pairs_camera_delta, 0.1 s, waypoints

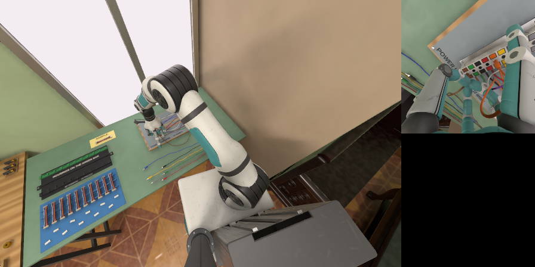R -274 2 908, 7 61 79, 82 -48 30, 0, tips 0 -7 130, 100 -33 139, 6 5 130, -5 6 130, -100 -32 139. Base. Camera 832, 0 -53 -85

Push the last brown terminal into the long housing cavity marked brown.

position x=+2 y=+7 z=+6 rotation rx=-0.5 ry=+0.1 rz=+0.0 grip=+5 thumb thumb_x=+0 thumb_y=-6 thumb_z=+2 index index_x=+10 index_y=-3 index_z=-7 middle middle_x=+1 middle_y=+5 middle_z=+2 ring ring_x=-2 ring_y=+4 ring_z=+2 little little_x=-10 little_y=-3 little_z=-7 | base forward=+0 left=+0 turn_left=+0.0
